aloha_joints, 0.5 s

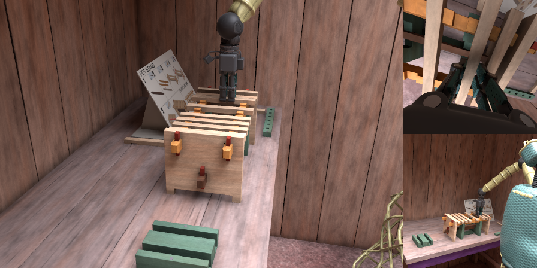R joints 133 24 23 107 -53 -44 46, 720 -211 210, 0 0 -100, -6 -100 0, 23. Torso joints 727. Base. Camera 611 1066 621, 14 -91 -40, -99 -16 0
[2.314, 0.427, 0.406, 1.876, -0.922, -0.763, 0.808, 0.21, 0.727, 0.000, 0.000, 0.000]

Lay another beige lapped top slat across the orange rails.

[2.317, 0.424, 0.401, 1.887, -0.924, -0.753, 0.815, 0.00, 0.726, 0.000, 0.000, -0.001]
